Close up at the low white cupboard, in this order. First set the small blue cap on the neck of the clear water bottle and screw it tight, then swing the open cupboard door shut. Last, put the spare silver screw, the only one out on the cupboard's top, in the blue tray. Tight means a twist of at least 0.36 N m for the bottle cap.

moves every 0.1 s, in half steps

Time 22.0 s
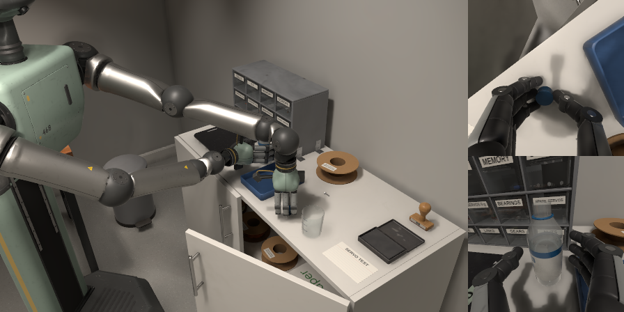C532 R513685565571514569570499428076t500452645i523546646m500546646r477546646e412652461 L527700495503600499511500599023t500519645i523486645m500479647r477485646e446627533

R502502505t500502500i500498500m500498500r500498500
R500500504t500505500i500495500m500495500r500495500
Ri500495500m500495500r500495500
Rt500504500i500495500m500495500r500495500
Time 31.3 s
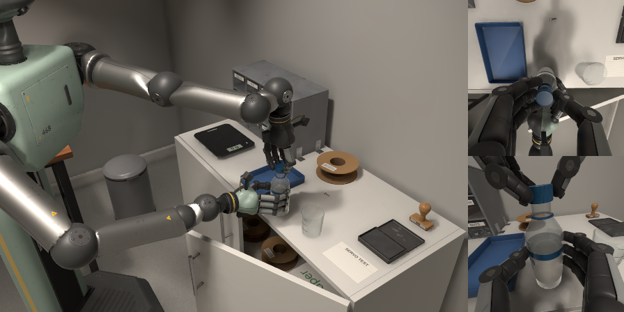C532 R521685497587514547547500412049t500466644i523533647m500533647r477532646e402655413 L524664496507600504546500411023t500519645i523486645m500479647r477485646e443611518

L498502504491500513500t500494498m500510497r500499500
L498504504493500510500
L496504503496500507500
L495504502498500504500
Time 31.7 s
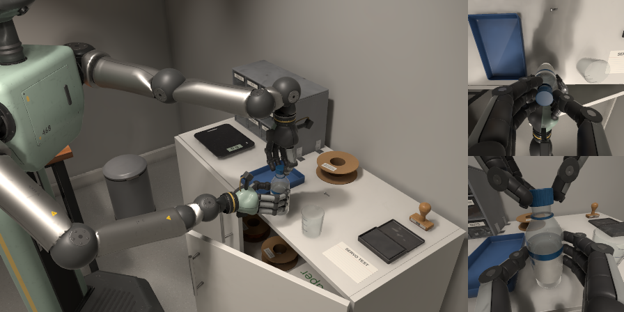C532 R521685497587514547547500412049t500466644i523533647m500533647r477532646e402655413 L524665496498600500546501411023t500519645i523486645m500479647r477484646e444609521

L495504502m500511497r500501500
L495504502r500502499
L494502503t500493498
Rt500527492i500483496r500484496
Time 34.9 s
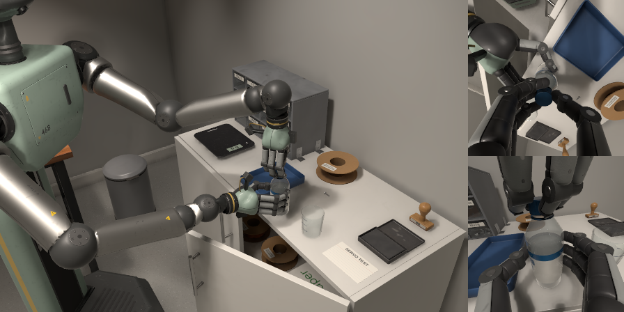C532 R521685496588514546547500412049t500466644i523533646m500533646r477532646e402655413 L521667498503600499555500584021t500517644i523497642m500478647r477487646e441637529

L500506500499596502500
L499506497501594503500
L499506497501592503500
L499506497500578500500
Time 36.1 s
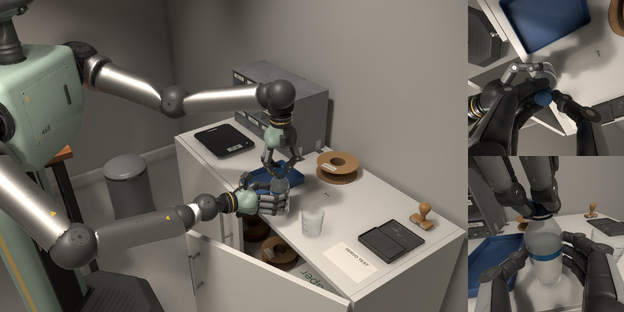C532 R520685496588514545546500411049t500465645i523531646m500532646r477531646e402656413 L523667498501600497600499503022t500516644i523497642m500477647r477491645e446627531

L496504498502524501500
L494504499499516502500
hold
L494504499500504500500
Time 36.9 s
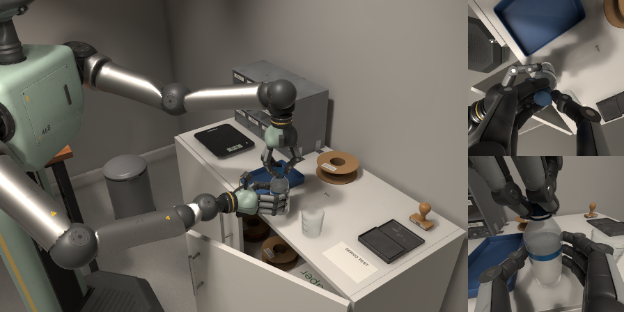C532 R521685496588514545546500411051t500463645i523531646m500532646r477531646e402656413 L523667498500600497600500494023t500516644i523497642m500475647r477490645e446625532

Li500499500m500501500
Ri500501500r500501500 Lt500501500i500498500m500501500r500498500
R497498501t500500499i500501500m500501500 L496498500m500500499
R496498500t500498500i500503500m500502500r500502500 L495496502t500502500i500496501m500498500r500496501
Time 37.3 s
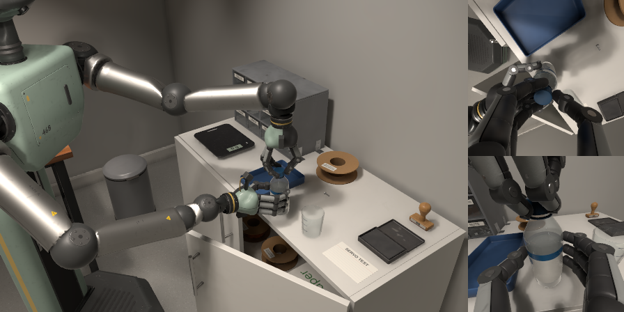C532 R521685496588514546547500412054t500462645i523533646m500534646r477534646e402655413 L523667498500600497600500493027t500519644i523495642m500474647r477489645e446624531

R490496497t500493500i500508500m500507500r500507500 L495488502t500507500i500489502m500494500r500488501
R481494492t500490500i500511500m500510500r500512500 L496480500t500513500i500481503m500490499r500482501
R461488479t500493499e483496464 L496464500t500513500i500480503r500484501
R442486469t500496499r500505500e472494446 L493454501t500508501i500485503m500495500
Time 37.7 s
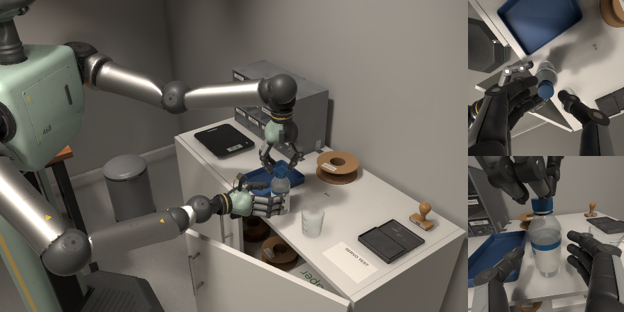C532 R515684493587514546547500412071t500454645i523543646m500543646r477544646e400655408 L523662498500600497600500493048t500530645i523476645m500465646r477473646e447623531

R431484463t500499500e461494441 L493452501t500504500i500491501m500499500e511458506
R429486464 L495456502m500502500e517440516
R434486467 L495466504i500498500m500503500e514450516
R439486470 L495480504m500503500e508472511
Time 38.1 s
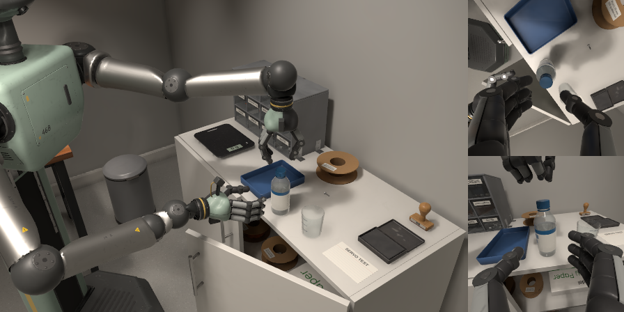C532 R500681485587514546547500412073t500454645i523544646m500544646r477545646e390654395 L523654498500600497600500493049t500533645i523470646m500466646r477470646e449613532

R453490477 L495490502m500503500
R471492487 L495494502
R487496495 Li500499500
R496498500
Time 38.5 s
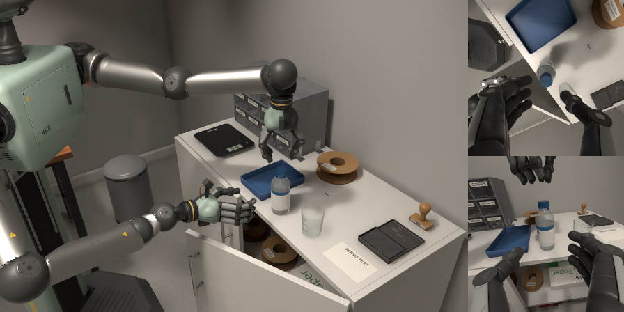C532 R494680482587514546547500412073t500454645i523544646m500544646r477545646e385653390 L523653497500600497600500493047t500533645i523469646m500468646r477470646e449612532

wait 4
R498498504
hold
hold
R499500502
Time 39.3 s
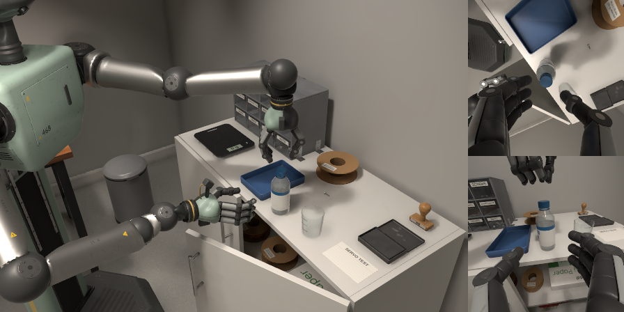C532 R494680483587514546547500412073t500454645i523544646m500544646r477545646e385653390 L523653498500600497600500493047t500533645i523469646m500469646r477470646e449612532

hold
hold
Lt500502501i500496501m500498501r500495501
Lt500513504i500481503m500488503r500480503
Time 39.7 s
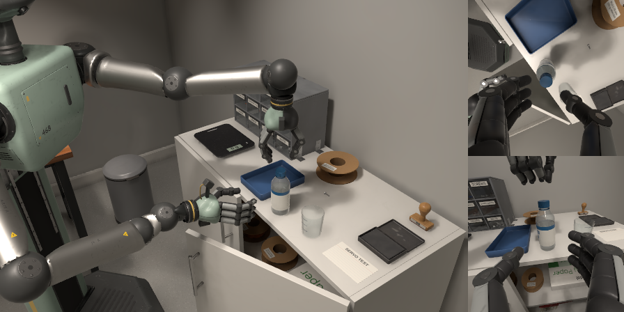C532 R495681483587514546547500412073t500454645i523544646m500544646r477545646e385653390 L523653498500600497600500493049t500534645i523467647m500467647r477467647e449612532

Lt500524504i500460500m500473503r500460501
Lt500534501i500439485m500467500r500439485
Lt500530498i500455485m500470497r500454485
Li500470483
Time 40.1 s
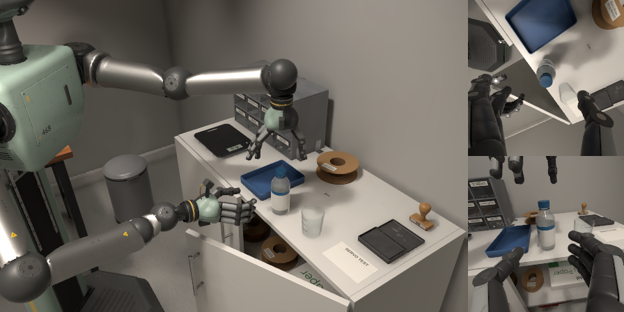C532 R495681483587514546547500412073t500454645i523544646m500544646r477545646e385653390 L523653498500600497600500493112t500564648i523411639m500434649r477411639e449612532

Lt500513497i500486490r500488491
Lt500508497r500492493
Lt500503498r500494495
R497498494497498501500 L496498503500498500500t500497499m500503500
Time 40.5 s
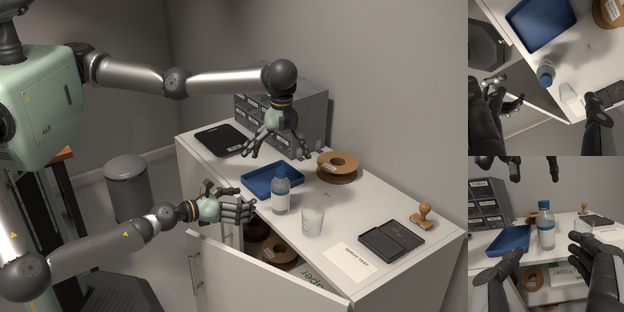C532 R495681483587514546547500412073t500454645i523544646m500544646r477545646e385653390 L523653498500600497600500493126t500575645i523397629m500426647r477398630e449612532

R493502480494498503500 L500498504498496499500t500494500m500507500e505488512
R485506456491496509500 L505498507494490499500t500491500m500509500e509486516
R476512430484492514500 L513500509490484497500t500490499m500510499e508488523
R472514412479488518500 L518500509488480496500t500491499m500510499e509486525
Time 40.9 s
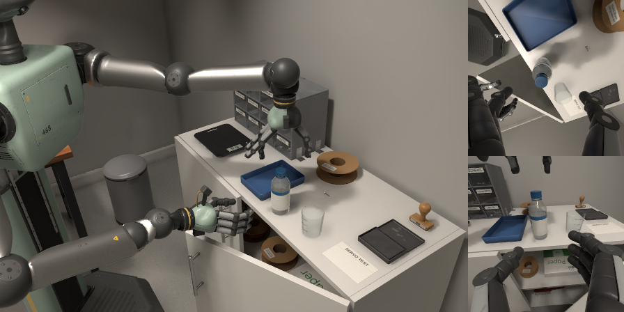C532 R491683471584525549551495414073t500454645i523544646m500544646r477545646e381647382 L526654498502600493600498503108t500564645i523397629m500439647r477397629e450610535

R469516402480486521500 L519498510488478496500t500492499m500510499e505490525
R467518401481486522500 L520498513488478498500t500493500m500510500
R467518401481484522500 L521500511486478497500t500494500m500511500
R470520407481482522500e478446470 L521500511486478497500t500493500m500511498
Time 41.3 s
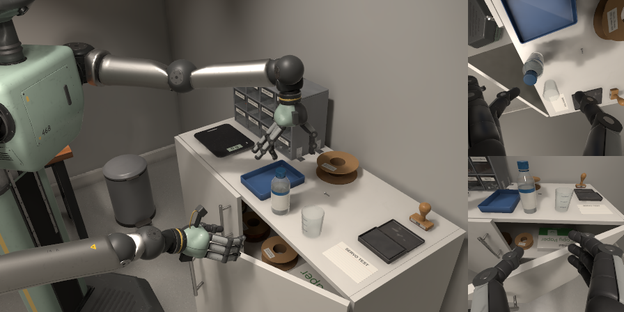C532 R484688449572545552561492421073t500454645i523544646m500544646r477545646e372633370 L532654500506599484598498520087t500557645i523397629m500452646r477397629e451609539

R474526413484482521500e489450478 L521500511488478498500t500492500m500511494
R480538435488486518500e498478492 L521500511488478498500t500492500m500511489
R488554459492490514500e509504505 L521500511487478500500t500491499m500510487
R495568484496494507500e520518513 L521500511487478500500t500491495m500510490
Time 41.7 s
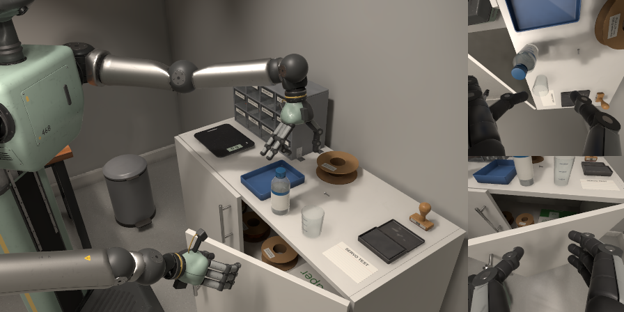C532 R480699436561557555569495428073t500454645i523544646m500544646r477545646e370627368 L538654502509596475593500536063t500548645i523397629m500467634r477397629e452611542

R504576502 L521500511487480500500t500491492m500510495
R508572518 L521502511488480498500t500491489m500509498
R513560527 L520500513489478499500t500491488m500503500
R523538537 L518502512491478500500t500491491m500503500e498510504
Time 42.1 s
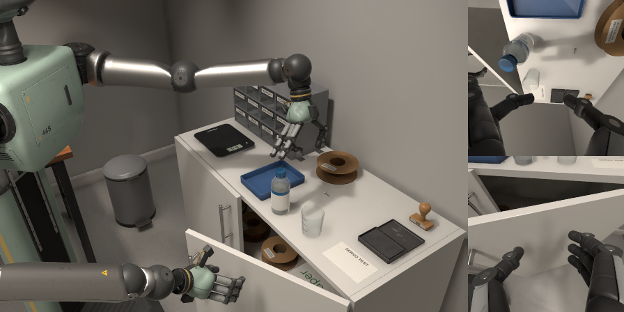C532 R483714440561557555570495429073t500454645i523544646m500544646r477545646e376635373 L543654504514594469586504551042t500535632i523397629m500475631r477397629e452612544

R531516548499502502500 L520502513492476498500t500492495e498512504
R536502556499506502500 L518506512492478498500t500493499e502506505
R539498562498510499500 L520506513494478499500t500497502
R542498566499512497500 L518506514495478497500t500496501
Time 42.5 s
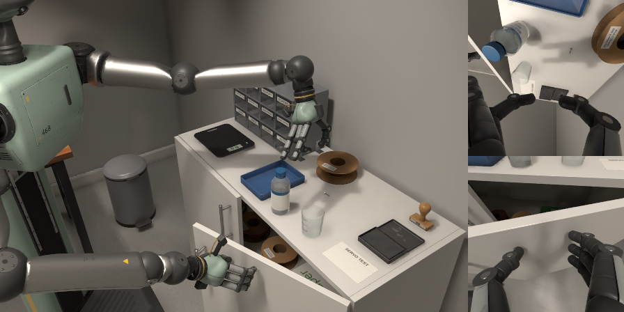C532 R491715452563558552566494425073t500454645i523544646m500544646r477545646e384639380 L549656505520592467576507564034t500528630i523397629m500477631r477397629e452614545

R545498565500514500500e548520546 L519506515495476497500
R544496558500514500500e547516548 L519508515496476498500t500497499
R542496552498514499500e543516548 L518506514497476496500
R539498546498514499500i500501501e535522548 L516508513498476495500
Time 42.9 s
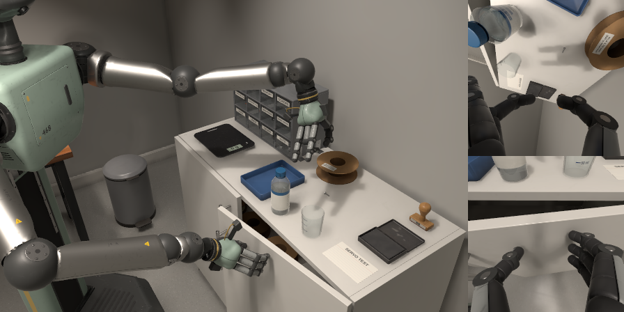C532 R501715464568558545559495419073t500454645i523544646m500544646r477545646e393643389 L554658509527591469563507577031t500525629i523397629m500477631r477397629e452616546

R535498537500512500500e524528545 L518508514498476495500
R526498528500510500500e516524538 L518508514497476496500
R516498517 L516508513497478496500
R508498511500502500500 L510504510497482496500
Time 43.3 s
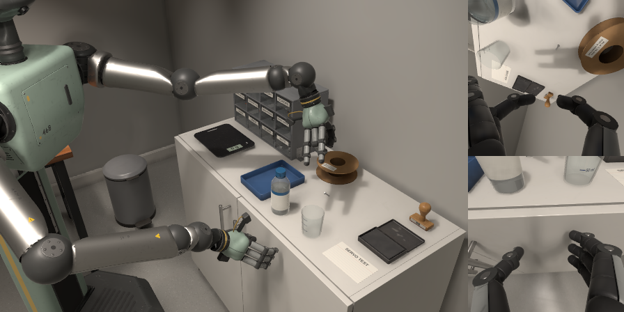C532 R507715470570558541554495416073t500454645i523545647m500544646r477545646e397648396 L559660511535590472549508587030t500525629i523397629m500477631r477397629e452618546

R503498504500502500500 L505502507497486496500
R495494497 L500500504
R486488492
R474478486
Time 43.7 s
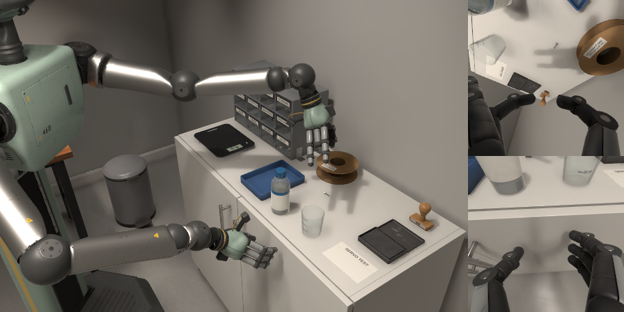C532 R506714469570558541553495415073t500454645i523545647m500544646r477545646e396647396 L560661512537589473545508589030t500525629i523397629m500477631r477397629e451620546

R460466477
R453458470
R449454468
R457462475
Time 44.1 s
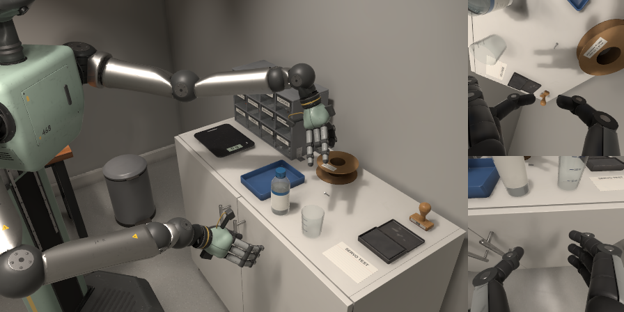C532 R496706463571558541553495415073t500454645i523545647m500544646r477545646e388644385 L560661512537589473545508589030t500525629i523397629m500477631r477397629e451620546

R470474484
R484486492
hold
hold
L495498502
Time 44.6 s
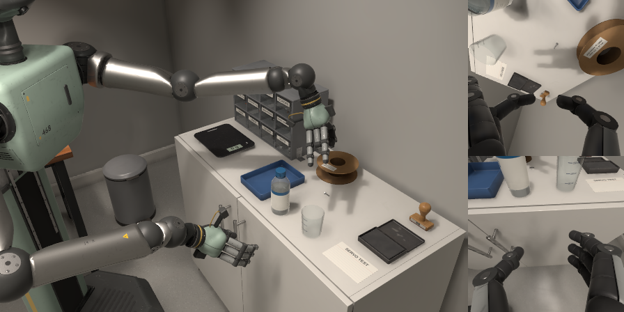C532 R492702461570558541553495415073t500454645i523545647m500544646r477545646e385642382 L560661512537589473546508589030t500525629i523397629m500477631r477397629e451620546

hold
R497502501 L495502502
R497512501e506508501 L495512502e501506498
R497526501e506524501 L495526502e501522498
R500538500e504540502 L495540502e502532501
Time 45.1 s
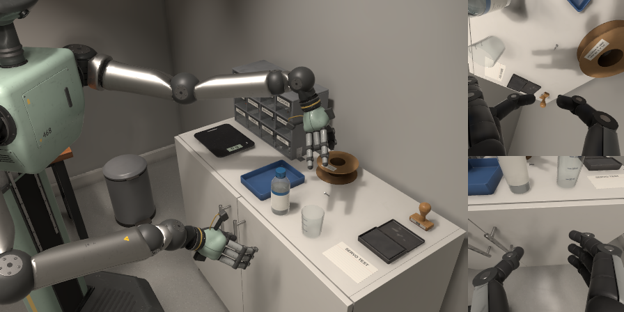C532 R492706461570558541553495415073t500454645i523545647m500544646r477545646e385644381 L560664512537589473546508589030t500525629i523397629m500477631r477397629e451623546

R499548502e503548506 L496546500e502536501
R499550502e503548506 L495548502e502538501
R497544501e503544504 L495542502e502534501
R497540501e503544504 L495540502e502534501
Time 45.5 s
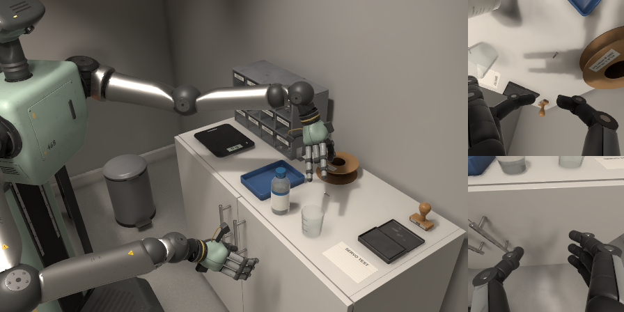C532 R492717461570558541553495416073t500454645i523545647m500544646r477545646e385654382 L560675512537589473546508589030t500525629i523397629m500477631r477397629e451633546

R498538499e504542502 L495538502e502532501
R500540500e504542502 L495538502e502534501
R500540500e503544504 L495538502e502534501
R497538501e503542504 L495538502e502532501
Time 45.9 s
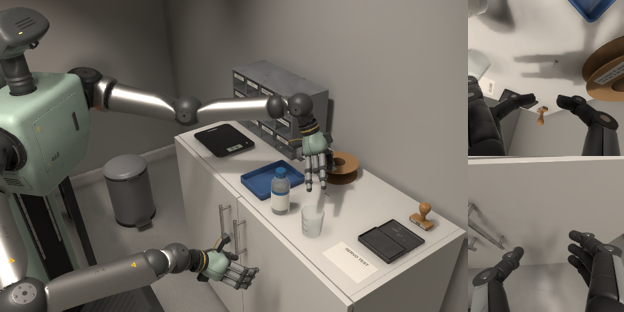C532 R492726461570558541553495416073t500454645i523545647m500544646r477545646e385664382 L560684512537589473546508589030t500525629i523397629m500477631r477397629e451642546

R497536501e504540502 L495536502e502532501
R499528502e504538500 L495528502e503530499
R499514502e503524499 L495514502e503516499
hold
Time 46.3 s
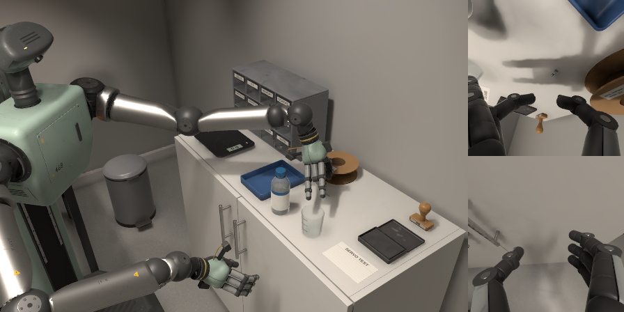C532 R492732461570558541553495415073t500454645i523545647m500544646r477545646e385671381 L560691512537589473545508589030t500525629i523397629m500477631r477397629e451650546

R497498501
hold
hold
hold
